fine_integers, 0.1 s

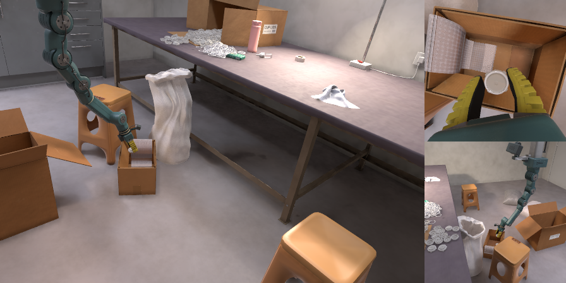R 335 -16 243, 35 -4 -94, -8 -100 1, 44. Base. Camera -404 -1449 1243, 61 62 -50, 75 -65 11
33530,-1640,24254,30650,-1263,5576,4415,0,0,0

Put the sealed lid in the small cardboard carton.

33512,-1649,22177,30728,-818,5804,3956,-2,-1,0
